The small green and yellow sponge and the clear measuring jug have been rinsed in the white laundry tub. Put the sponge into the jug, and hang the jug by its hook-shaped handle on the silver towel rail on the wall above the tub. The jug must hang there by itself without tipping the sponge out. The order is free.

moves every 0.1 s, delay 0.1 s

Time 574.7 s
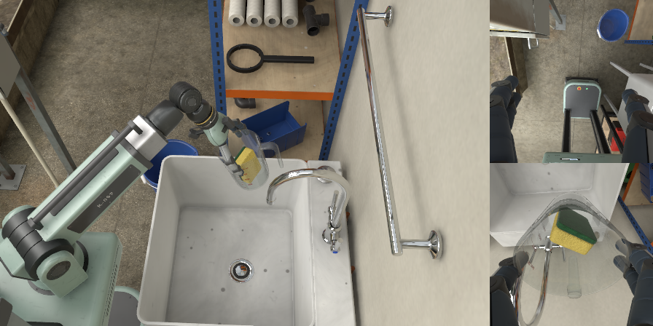C556 R490758433553585498506499600111t500435646i512563647m488563647e440716419 L299733523500600500600500495126t500575645i512426647m488426647e298682500

R518423501499500491500
R518423501500500491500
R518423501500500491500
R518423501500500491500
R517423501500500490500
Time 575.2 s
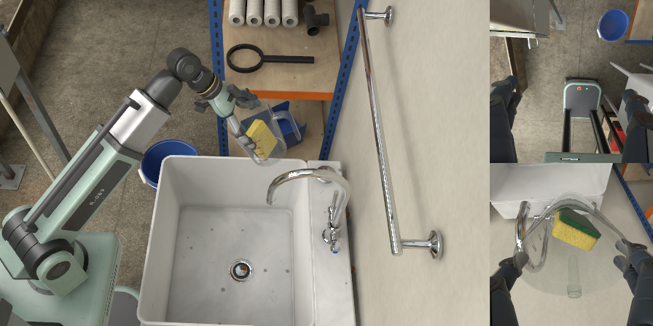C556 R497729434562579497506499600111t500435646i512563647m488563647e443695421 L299733523500600500600500495126t500575645i512426647m488426647e298682500

R517423501499500490500
R517424500499500490500
R518424500499500491500
R518424500500500491500
R518424500500500491500
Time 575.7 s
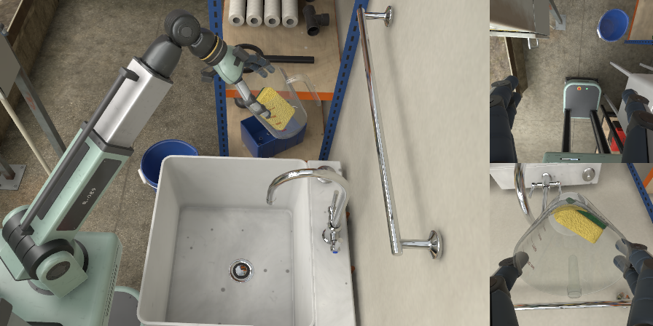C556 R504700434570571496505500600111t500435646i512563647m488563647e446674423 L299733523500600500600500495126t500575645i512426647m488426647e298682500

R516429500500500491500
R515437500499500492500
R511450500500500493500
R508464500
R504478500500500497500
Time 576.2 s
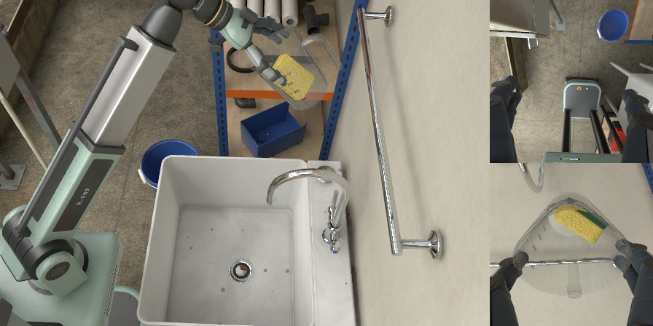C556 R511675434577564496505500600111t500435646i512563647m488563647e449654424 L299733523500600500600500495126t500575645i512426647m488426647e298682500

hold
hold
hold
hold
R505497499
R512495499
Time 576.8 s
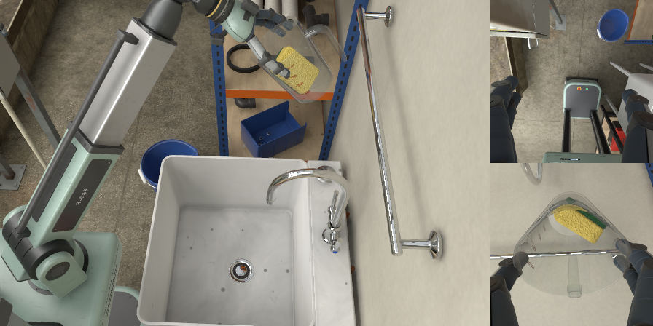C556 R511671434578562496505500600111t500435646i512563647m488563647e450651425 L299733523500600500600500495126t500575645i512426647m488426647e298682500

R525493498
R534493498501499500500
R540499498
R541507497501499501500
R537519498500500502500
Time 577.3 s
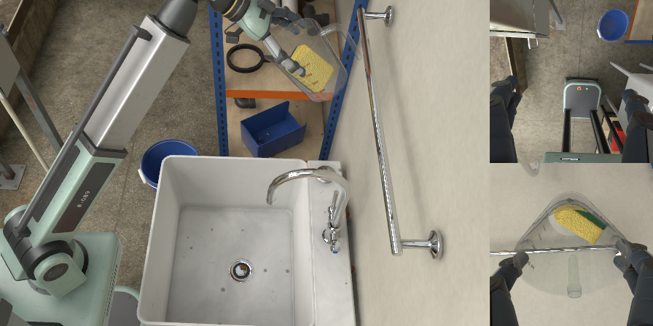C556 R521670433578562497505499600111t500435646i512563647m488563647e458649424 L299733523500600500600500495126t500575645i512426647m488426647e298682500

R533527498500500502500
R529534498500500502500
R526535498
R522535499
R518532499500500498500
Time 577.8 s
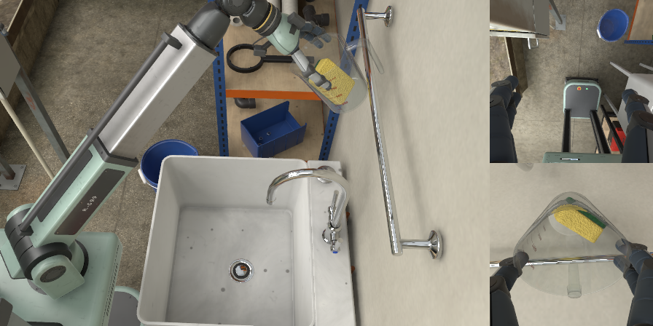C556 R534680433576565497505499600111t500435646i512563647m488563647e471656423 L299733523500600500600500495126t500575645i512426647m488426647e298682500

R513525499500500497500
R508517499500500496500
R503509500
hold
hold
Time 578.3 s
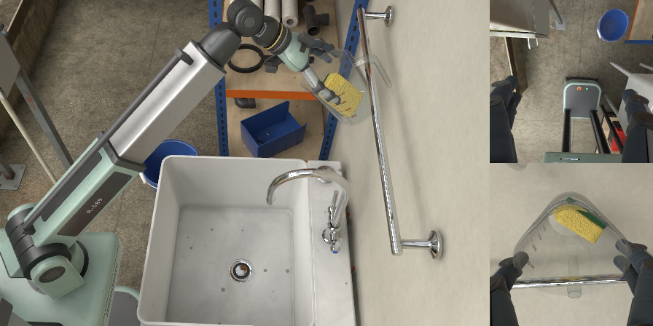C556 R540690432578563497505499600111t500435646i512563647m488563647e474666423 L299733523500600500600500495126t500575645i512426647m488426647e298682500

R499499500
hold
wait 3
R499501500
R500503500
R500505500500500499500
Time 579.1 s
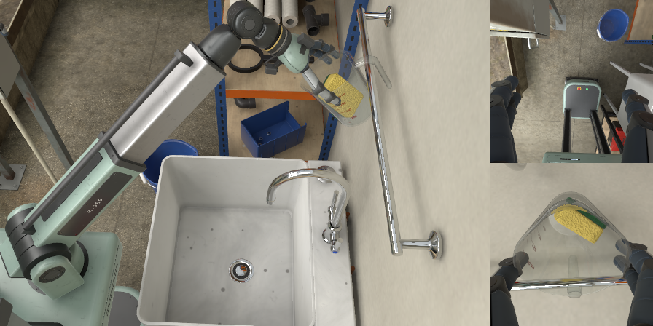C556 R540691432578562497505499600111t500435646i512563647m488563647e474667423 L299733523500600500600500495126t500575645i512426647m488426647e298682500

R500506500
R500506500500500498500
hold
R499498500500500500500
R498497500
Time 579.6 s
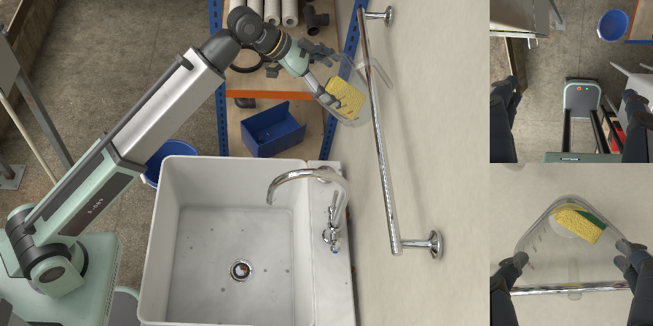C556 R540693432579561497505499600111t500435646i512563647m488563647e474669423 L299733523500600500600500495126t500575645i512426647m488426647e298682500

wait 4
Rt500515503i500486502
Rt500507501i500493501m500493501
Rt500499500i500501500m500501500
Rt500498500i500502500m500502500
Rt500496500i500504500m500504500
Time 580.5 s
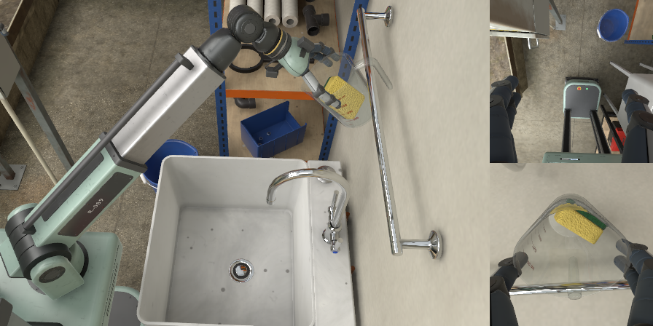C556 R540693432579561497505499600114t500434645i512565647m488565646e474669423 L299733523500600500600500495126t500575645i512426647m488426647e298682500

Rt500493501i500509501m500509501
Rt500493501i500509500m500509500
Rt500495500i500505500m500505500
R499499500
R497498500
R495496500
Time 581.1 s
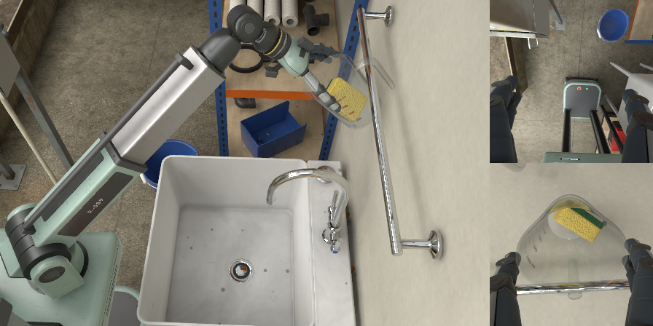C556 R540693432579561497505499600126t500425646i512574647m488574647e474669423 L299733523500600500600500495126t500575645i512426647m488426647e298682500

R489491500
R483486500
R475482501
R467480501
R459481501
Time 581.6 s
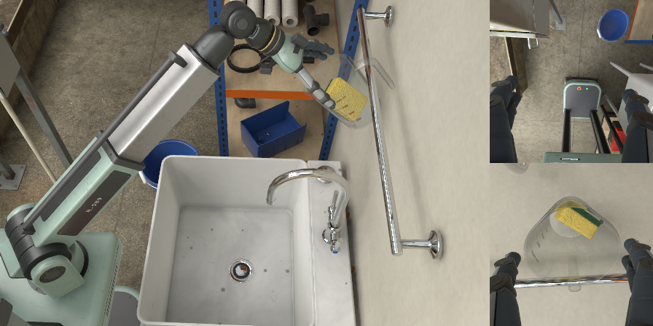C556 R536690432579561497505499600126t500425646i512574647m488574647e470666423 L299733523500600500600500495126t500575645i512426647m488426647e298682500

R451486501
R446493502
R445499502
R452502501
R463502501
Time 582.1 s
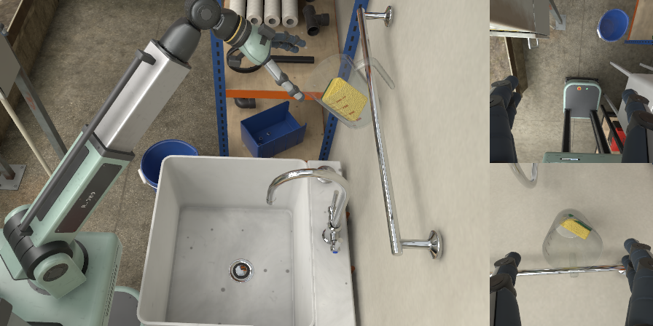C556 R518685433579561497505499600126t500425646i512574647m488574647e454663423 L299733523500600500600500495126t500575645i512426647m488426647e298682500

R476502500
hold
hold
hold
hold
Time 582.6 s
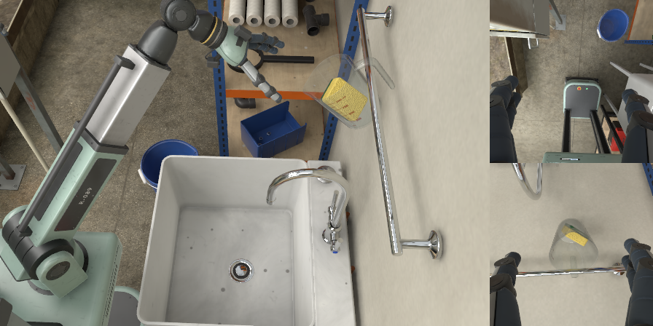C556 R508686433579561497505499600126t500425646i512574647m488574647e446665423 L299733523500600500600500495126t500575645i512426647m488426647e298682500

hold
hold
hold
hold
hold
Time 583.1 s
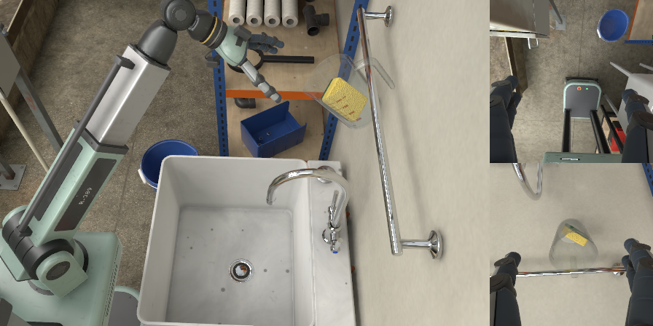C556 R508686433579561497505499600126t500425646i512574647m488574647e446665423 L299733523500600500600500495126t500575645i512426647m488426647e298682500

hold
hold
hold
hold
hold
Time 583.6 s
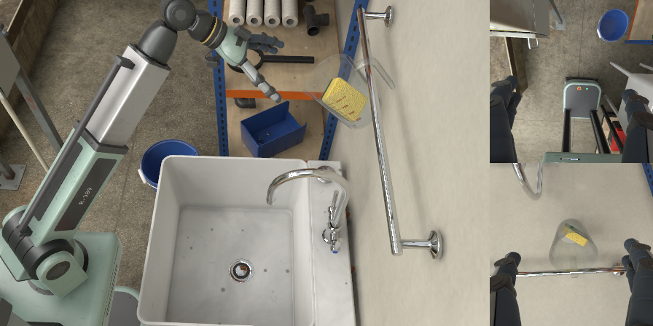C556 R508686433579561497505499600126t500425646i512574647m488574647e446665423 L299733523500600500600500495126t500575645i512426647m488426647e298682500

done
